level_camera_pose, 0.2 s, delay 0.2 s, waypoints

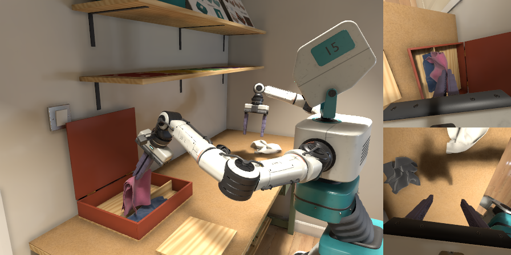R 350 426 1519, -12 97 -21, 87 0 -50, 89. L -195 406 914, -49 82 29, -71 -57 41, 5. Base. Camera 596, 0 25 97, 100 1 0
R587606630488597479587500450089 L451601479451582529429443541005 B500500500

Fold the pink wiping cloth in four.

R587606630487597480586501449089 L445606482451583528428444541005 B500500501
